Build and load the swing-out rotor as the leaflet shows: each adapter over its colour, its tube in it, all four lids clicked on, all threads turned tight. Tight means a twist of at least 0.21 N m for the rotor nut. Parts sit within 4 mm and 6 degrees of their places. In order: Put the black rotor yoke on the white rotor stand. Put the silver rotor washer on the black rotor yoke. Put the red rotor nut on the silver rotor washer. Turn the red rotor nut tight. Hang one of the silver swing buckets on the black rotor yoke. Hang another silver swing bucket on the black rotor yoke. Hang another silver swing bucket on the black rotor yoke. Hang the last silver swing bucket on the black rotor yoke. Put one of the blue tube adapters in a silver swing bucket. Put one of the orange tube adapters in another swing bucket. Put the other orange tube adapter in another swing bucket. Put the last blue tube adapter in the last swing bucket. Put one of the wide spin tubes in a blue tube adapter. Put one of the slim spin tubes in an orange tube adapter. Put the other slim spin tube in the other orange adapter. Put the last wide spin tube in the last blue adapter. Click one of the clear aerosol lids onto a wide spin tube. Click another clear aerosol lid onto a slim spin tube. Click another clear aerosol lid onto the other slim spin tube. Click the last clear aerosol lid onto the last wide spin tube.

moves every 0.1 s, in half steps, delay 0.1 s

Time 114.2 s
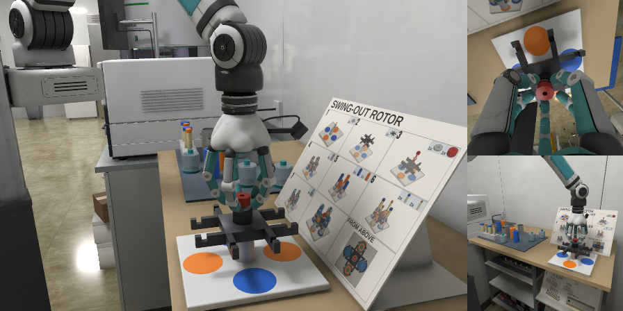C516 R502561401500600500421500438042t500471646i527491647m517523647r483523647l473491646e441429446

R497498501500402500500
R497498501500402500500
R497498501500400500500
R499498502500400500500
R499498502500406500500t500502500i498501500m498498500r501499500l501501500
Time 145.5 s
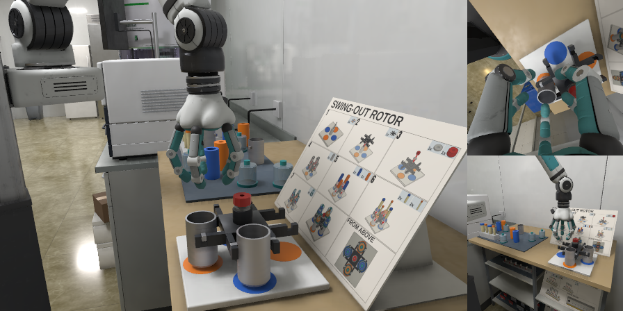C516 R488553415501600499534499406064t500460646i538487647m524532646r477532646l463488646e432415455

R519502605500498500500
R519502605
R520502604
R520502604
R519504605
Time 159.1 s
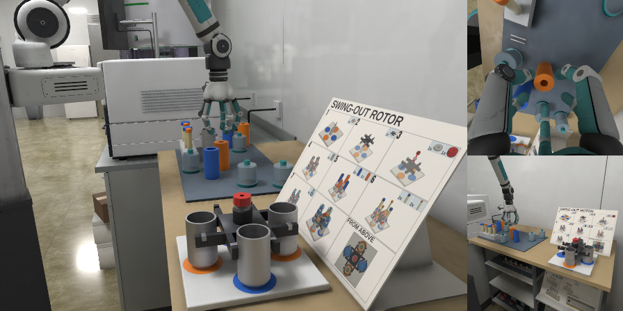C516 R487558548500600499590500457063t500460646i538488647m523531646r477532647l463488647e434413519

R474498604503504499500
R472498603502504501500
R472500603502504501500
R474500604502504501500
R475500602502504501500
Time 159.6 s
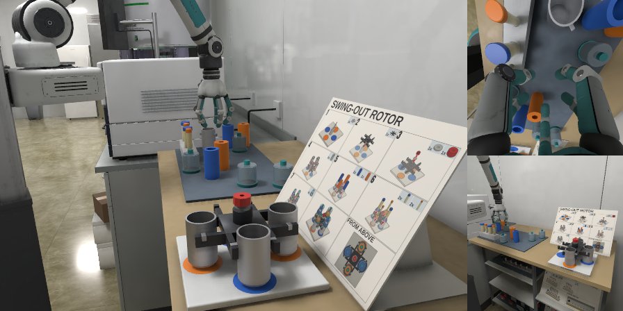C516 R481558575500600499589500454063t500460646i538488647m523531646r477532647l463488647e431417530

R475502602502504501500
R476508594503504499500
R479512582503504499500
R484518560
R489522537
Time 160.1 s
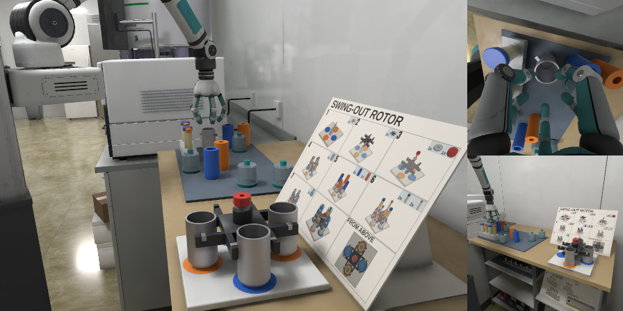C516 R475561601500600500587500451063t500460646i538488647m523531646r477532647l463488647e428425543

R496514516
hold
hold
R499498497
hold
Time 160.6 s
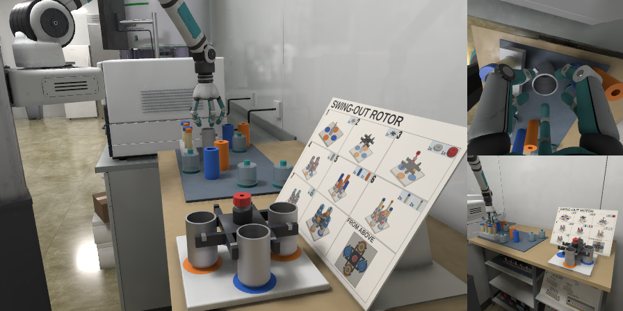C516 R474564605500600500587500451063t500460646i538488647m523531646r477532647l463488647e428429547

hold
R500498496
R500498494
hold
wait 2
R500514496500502500500
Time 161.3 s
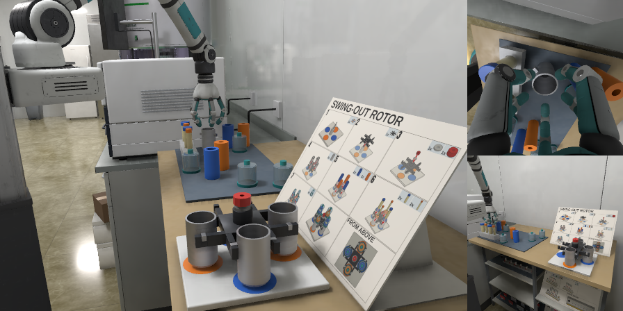C516 R474564604500600501587500451063t500460646i538488647m523531646r477532647l463488647e428429547

R500530496t500501500i498500500m500499500r501499500l502501500
R500534496499502502500t500504500i495501500m498497500r503496500l505502500
R499526497
R499514497t500504500i495502500m497497500r503496500l505502500
Rt500504500i495502500m498497500r503496500l505501500
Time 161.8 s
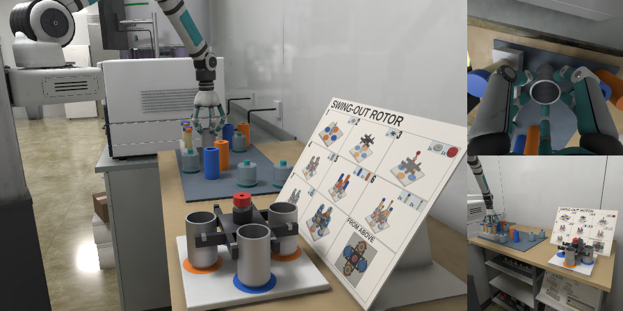C516 R474571604499600500586500449056t500464646i534489647m521529646r479529647l467489647e430433549

Rt500504500i495502500m498497500r503496500l505501500
Rt500504501i499500500m498497501r499500500l501500500
Rt500499500i498501499m499500500r501498499l503501499
Rt500506498i489504496m494493497r506491496l511504496
R499494497t500512495i481506492m490486492r512483492l520506491
R499476497t500516493i476508488m487481489r515480489l525508488
R499452497
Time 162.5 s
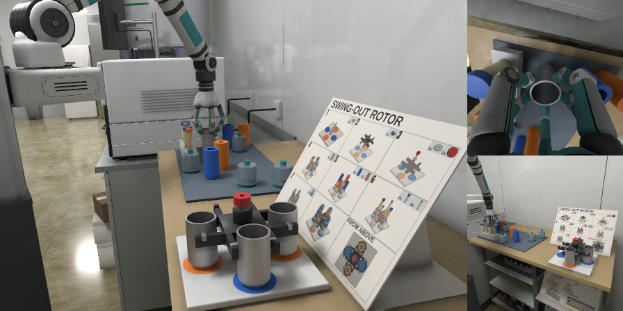C516 R474571604499600500586500449049t500468646i531490647m519527646r481526646l469490647e430434549

R500424496
R501406492
R503408471500498500500
R508422445498494499500r513481489
R512446418498492499500
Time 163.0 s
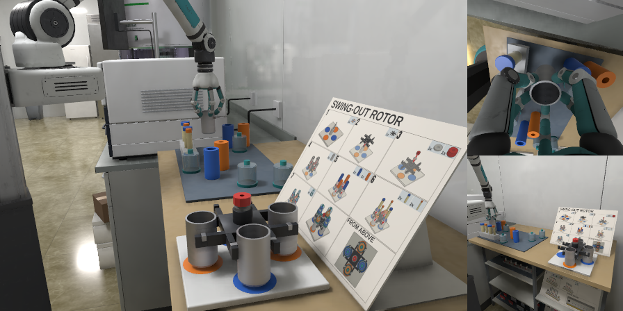C516 R474552602500600500587500450048t500469646i530490646m519526646r482526646l470490647e425421541

R514470400499490502500
R515488391499488502500
R515494391500488500500
R513496391500490500500
R513496391498490499500
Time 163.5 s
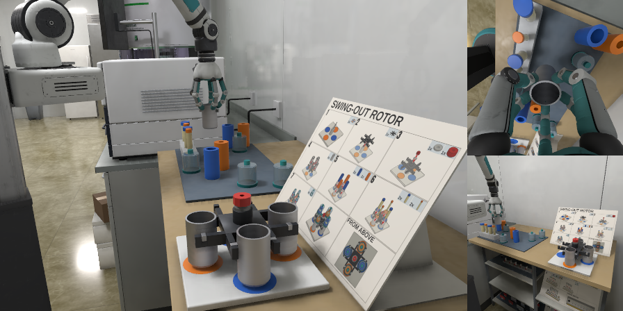C516 R478544575500600500591500459048t500469646i530490646m519526646r482526646l470490647e424410526

R515498391498488499500
R515498391500488500500
R513498391500490500500m487483491
R513498391498490499500
R515498391497488501500
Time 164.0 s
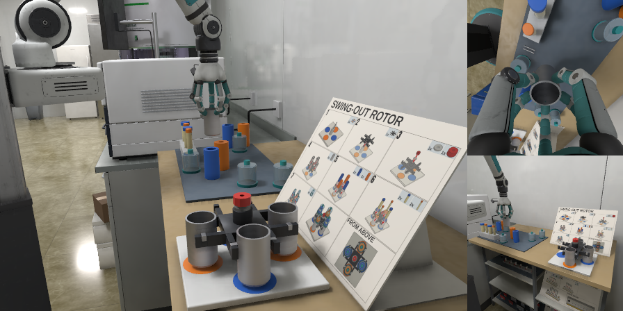C516 R481544546500600501595500468048t500469646i530490646m519526646r482526646l470490647e423404512

R515498391497488501500
R515498391498488499500
R513498391498490499500
R513498391500490500500
R515498391500488500500
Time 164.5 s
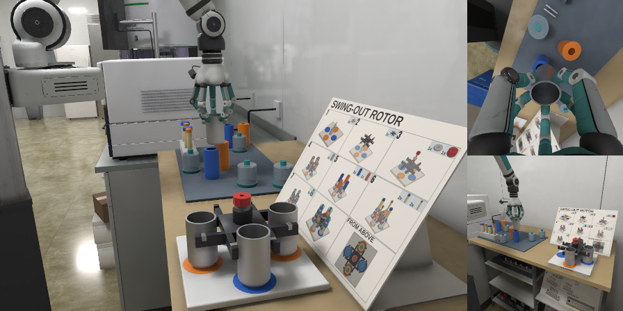C516 R485544516500600500598500479048t500469646i530490646m519526646r482526646l470490647e424402500

R515498391498488499500
R515498391498490499500
R515498391498490499500
R515498391498488499500
R514498393498488499500
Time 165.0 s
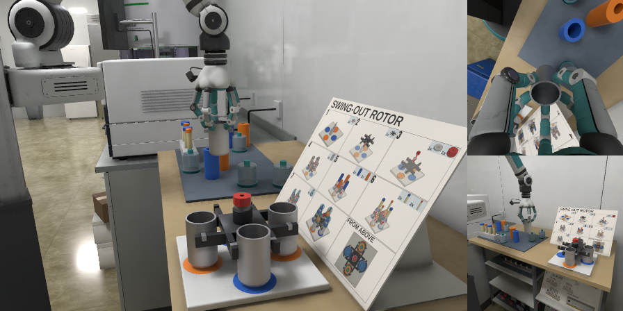C516 R489544486500600500599500490048t500469646i530490646m519526646r482526646l470490647e426402488

R514498393498490499500
R514498393497490501500
R515500391497488501500m487484491r512481490l524507488
R514500393498488499500
R514498393498490499500
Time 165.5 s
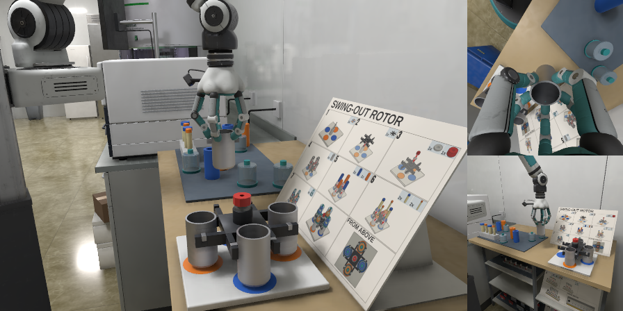C516 R493544457499600500600501501048t500469646i530490646m519526646r481526646l470490647e429405476

R514498393498490499500
R513502395500490500500
R512508403500490500500
R510514418498490499500
R507518440
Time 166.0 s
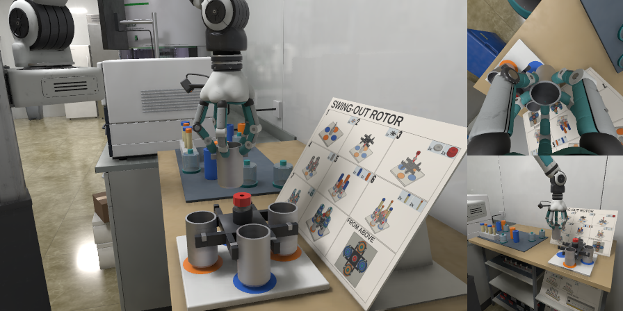C516 R497546428499600501599501511048t500469646i530490646m519526646r481526646l470490647e433412463

R504520465498496499500
R500512485
Rt500515493i478507490m487483491
hold
hold
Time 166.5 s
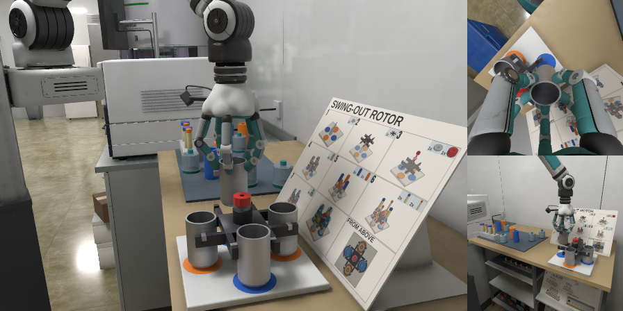C516 R498550418500600500599500515048t500469646i530490646m519526646r481526646l470490647e436416457

hold
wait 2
R496496505
hold
hold
R500498500
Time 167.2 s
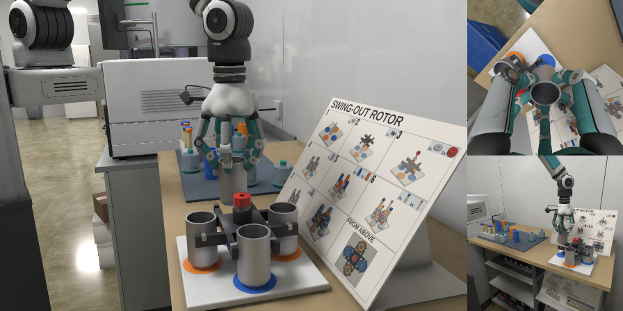C516 R498550419500600500599500515048t500469646i530490646m519526646r481526646l470490647e436416458

hold
R499500502500498500500
R499502502499492502500
R499504502497490501500i477506490m488483491r513481490l524508488
R497506501
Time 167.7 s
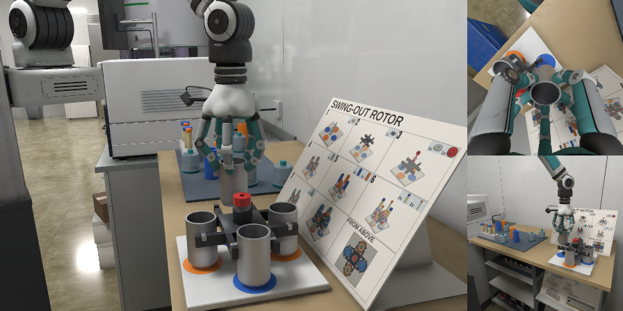C516 R498550419499600499598501517048t500469646i530490646m519526646r481526646l470490647e436417457

R497506501
R497508501
R497514501
R497522503
R497534501
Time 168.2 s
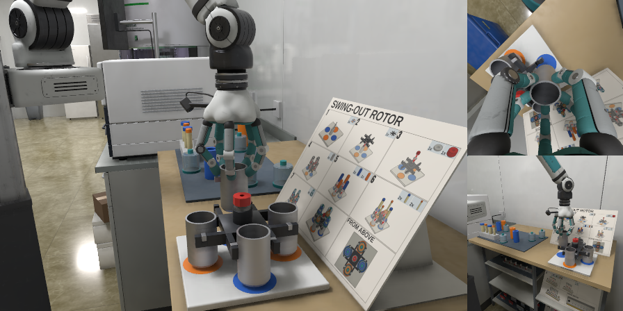C516 R499554419499600498598501520048t500469646i530490647m519526646r481526646l470490647e438418457

R497544501
R497548501t500508497i488504495m493491496r507490496l513504495
R499542502t500501500i499500500m500499500r500499500l501500500
R499532502t500499500i501500500m500501500r500501500l499500500
R497522501
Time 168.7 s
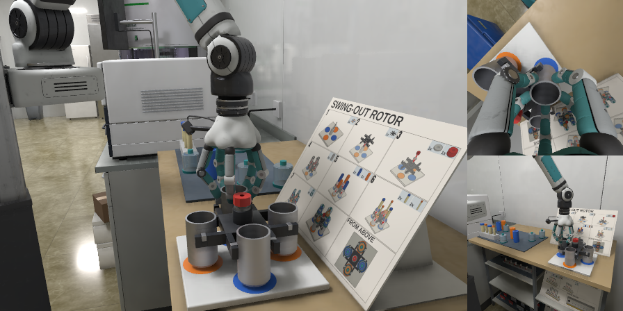C516 R499566419499600499598501520049t500468646i531490647m520526646r481527647l469490647e443425454

R496518500t500499500m500500499r500500499
R497516501t500498501i501499500l499499500
Rt500493502i505498500m503502500r497502500l495498500
Rt500490503i507497500m504504500r496504500l493497500
Rt500488503i505498500r496504500l495498500
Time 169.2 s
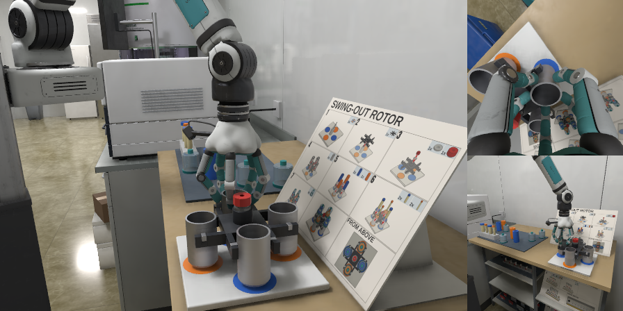C516 R499567419498600498598502519053t500468644i533489647m521529646r480529646l467489647e444426453

Rt500487504m501502501r498502500
Rt500487504
Rt500486504m499500500
R495500502t500493503i496501500m498498500r502497500l503502500
R494480504t500496502i496501499m498497499r502498499l504502499
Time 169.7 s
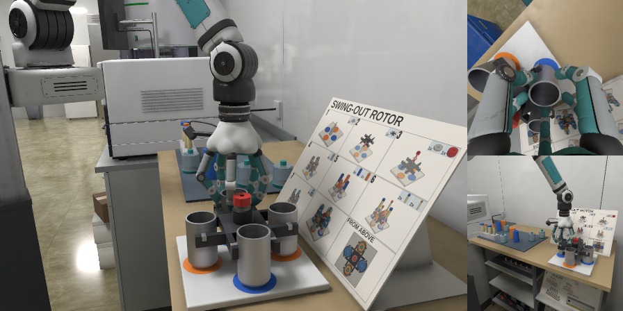C516 R499567419498600498598502519061t500465644i538487647m524532647r476532647l462487647e444427454

R491462522t500508498i489504496m494491497r506492497l511504496
R487450553t500515495i483506493m489485493r510486494l518506493
R484456580501500498500t500501501i501500501m500500501r500500501l499500501
R482472594t500499501i502499501m501501501r499501501l498499501
R480486600t500495503i509497504m506508504r495507504l490497504
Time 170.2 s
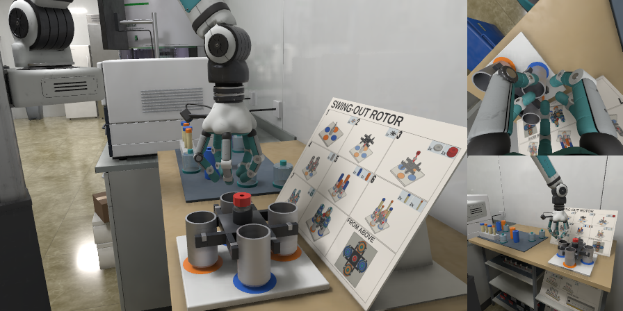C516 R497559429500600498598501520041t500469644i525492643m516521643r484522643l476492643e439418461

R481492603
R481494603m502503501
R479496602r499501500
R478498601
R480498600503498499500
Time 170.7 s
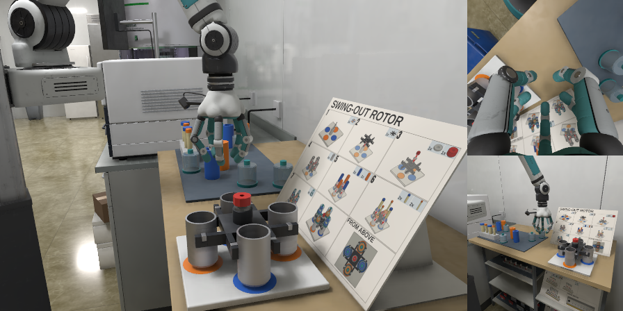C516 R492556457499600498598501520056t500464647i534489647m521529647r479529647l466489647e436410475

R480498600
R481498603
R479498602
R480498600
R480498600
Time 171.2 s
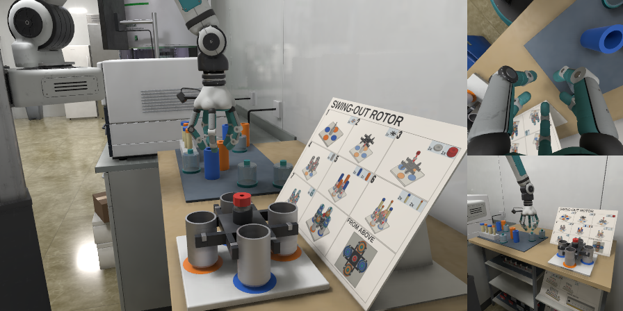C516 R487556485500600498598500520056t500464647i534489647m521529646r479529647l466489647e434407488

R480500600
R482504594
R484510584
R486516566
R491522544
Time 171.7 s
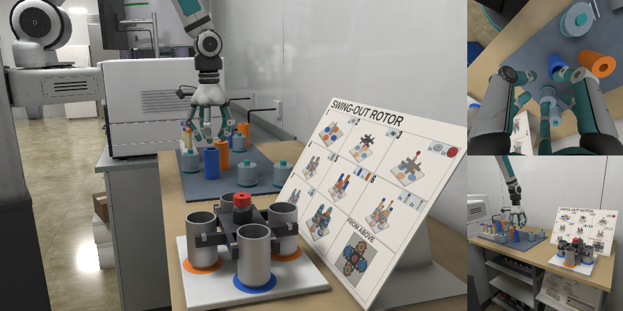C516 R483557512500600498598500520056t500464647i534489647m521529646r479529647l466489647e432407501

R495518522
R497508507
R498500499503500499500
hold
R499498497
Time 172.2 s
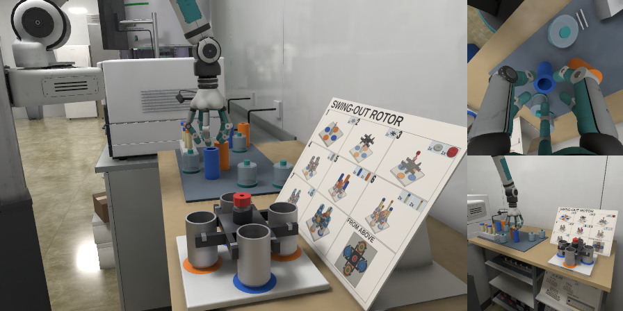C516 R481561519500600499598500520056t500464647i534489647m521529646r479529647l466489647e434409505

R499508497
R499524497502500501500
R500532496t500504500i496501500m498497500r502497500l504501500
R500530496t500506500i495502500m497496500r503496500l506501500
R499520497t500506500i495502500
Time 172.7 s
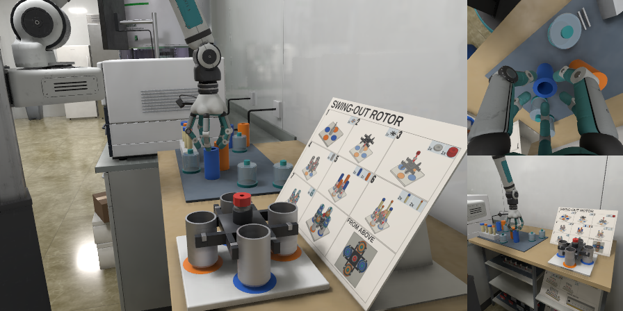C516 R481566518500600500598500520055t500465647i533489647m521528646r479529647l466489647e438412505

Rt500506500i495502500m497496500r503496500l506502500
Rt500506500i495502500m497496500r503496500l506502500
Rt500501500i499500500m497496500r501500500l506502500
Rt500504498i494502497m497496498r503495498l506502497
Rt500510495i485504493m492489494r509488494l514505493
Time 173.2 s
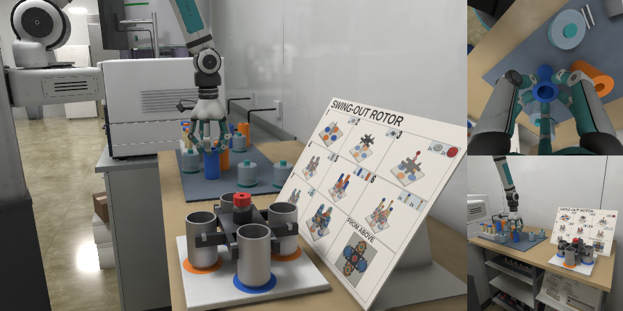C516 R481568518500600500598500520044t500471647i529491647m518524647r482525647l473491648e440413506

Rt500516492i478507489m487482489r513481489l521507488
Rt500517492i477507488m486481488r514480488l523508487
Rt500516492r513481488
R499498497l522507488
hold
R499498497
hold
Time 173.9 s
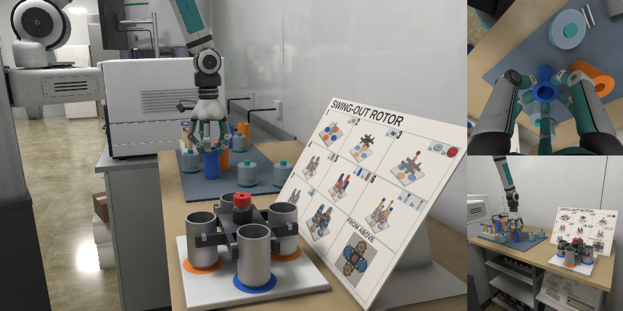C516 R482568518500600500598500520041t500473646i527492646m517523646r483524646l474491646e440414506

hold
R499478493
R501456483
R506444459
R511444433
R515450411
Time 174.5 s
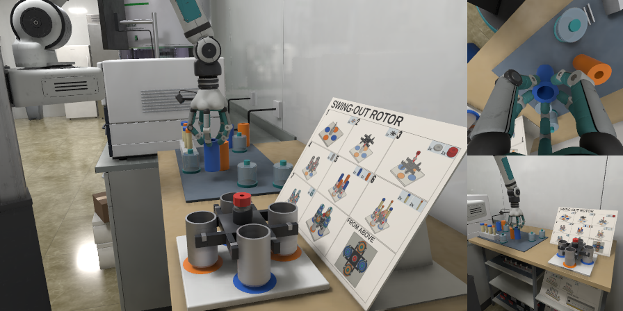C516 R482559512500600501598500520041t500473646i527492646m517523646r483524646l474491646e435409502

R519460402
R519468397
R519472397i477506488r513482489l521508488
R520474396
R518476395
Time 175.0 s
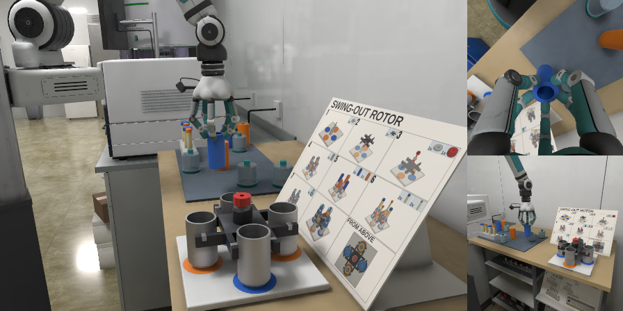C516 R488549482500600501598500520041t500473646i527492646m517523646r483524646l474491646e429404486

R517476397
R517474397
R517474397
R517474397
R519474397
